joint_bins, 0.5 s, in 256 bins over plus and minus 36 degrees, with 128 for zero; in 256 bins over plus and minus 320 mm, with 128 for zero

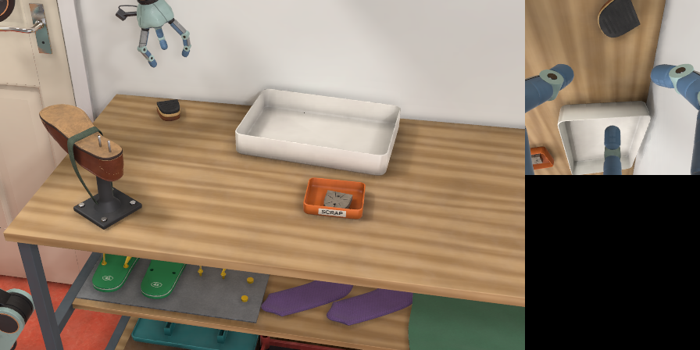R joints -44 42 44 -8 74 -13, 496 471 204, 16 14 -98, 52 83 20, 79, tips 0 -48 147, 41 24 147, -41 24 146. Torso joints 199. Base. Camera 1060 -1066 912, -17 81 -56, 98 20 -1

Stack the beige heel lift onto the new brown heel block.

128 128 128 128 128 128 142 128 128 128 128 128 128 128 128 128 128 123 142 128
